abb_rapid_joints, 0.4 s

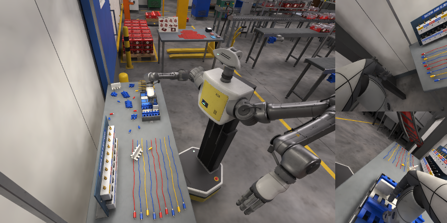R joints -26 54 28 124 97 -86 -57, 326 -483 98, 1 3 -100, 39 92 4, 13, tips 15 29 134, 17 69 135, 7 47 72, -11 46 65. L joints 48 140 -54 132 113 -36 16, 405 538 404, 0 0 -100, -100 0 0, 104, tips 9 10 133, 25 -112 135, 6 -113 135, -11 -113 131. Torso joints 818. Base. Camera 844 563 1066, -41 -61 -68, -86 51 5
T_ROB_R: MoveAbsJ [-25.6,54.0,28.5,124.5,96.9,-85.5,-56.5], vmax, fine, tool0;
T_ROB_R: g_MoveTo 12.8;
T_ROB_R: Set_thumb [15.0,29.1,134.1];
T_ROB_R: Set_index [17.0,69.4,135.4];
T_ROB_R: Set_middle [6.7,46.8,72.1];
T_ROB_R: Set_ring [-10.8,45.6,64.8];
T_ROB_L: MoveAbsJ [48.3,139.6,-53.9,131.9,113.2,-35.7,15.5], vmax, fine, tool0;
T_ROB_L: g_MoveTo 103.7;
T_ROB_L: Set_thumb [8.8,10.0,133.1];
T_ROB_L: Set_index [24.9,-112.5,134.8];
T_ROB_L: Set_middle [6.5,-112.6,135.3];
T_ROB_L: Set_ring [-11.3,-113.2,131.3];
Set_torso [818.2];
Set_base [0.0,0.0,0.0];

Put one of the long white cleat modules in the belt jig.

T_ROB_R: MoveAbsJ [-20.5,57.6,27.1,128.3,99.7,-86.2,-52.9], vmax, fine, tool0;
T_ROB_R: g_MoveTo 16.4;
T_ROB_R: Set_thumb [14.8,27.3,134.1];
T_ROB_R: Set_index [16.7,72.8,135.5];
T_ROB_R: Set_middle [6.8,46.6,78.6];
T_ROB_R: Set_ring [-10.8,44.1,70.2];
T_ROB_L: MoveAbsJ [48.2,139.6,-53.8,131.8,113.2,-35.7,15.6], vmax, fine, tool0;
